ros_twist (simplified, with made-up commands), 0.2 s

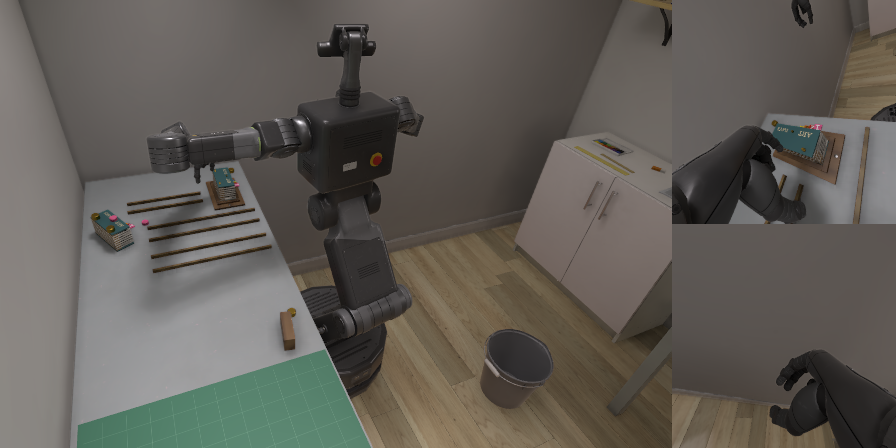R 406 -230 966, 0 0 -100, 87 -49 0, 28, tips 15 25 124, 24 68 125, 7 68 125, -10 40 66, -22 39 59. L 328 378 966, 0 1 -100, -64 77 1, 52, tips 15 -1 124, 15 -93 125, 6 -44 74, -9 -40 66, -21 -39 60. Base. Camera -1062 741 1811, 66 -45 -61, -53 -85 6

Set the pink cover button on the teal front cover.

right_twist: {linear: {x: -0.001, y: 0.002, z: 0.001}, angular: {x: 0.00, y: 0.00, z: 0.00}}
right_gripper: {position: 0.028}
right_thumb: {thumb_x: 0.000, thumb_y: 0.000, thumb_z: 0.000}
right_index: {index_x: 0.000, index_y: 0.000, index_z: 0.000}
right_middle: {middle_x: 0.000, middle_y: 0.000, middle_z: 0.000}
right_ring: {ring_x: 0.000, ring_y: 0.000, ring_z: 0.000}
right_little: {little_x: 0.000, little_y: 0.000, little_z: 0.000}
left_twist: {linear: {x: -0.001, y: 0.002, z: 0.000}, angular: {x: 0.00, y: 0.00, z: 0.00}}
left_gripper: {position: 0.052}
left_thumb: {thumb_x: 0.000, thumb_y: 0.000, thumb_z: 0.000}
left_index: {index_x: 0.000, index_y: 0.000, index_z: 0.000}
left_middle: {middle_x: 0.000, middle_y: 0.000, middle_z: 0.000}
left_ring: {ring_x: 0.000, ring_y: 0.000, ring_z: 0.000}
left_little: {little_x: 0.000, little_y: 0.000, little_z: 0.000}
cmd_vel: {linear: {x: -0.051, y: 0.018}, angular: {z: 0.52}}
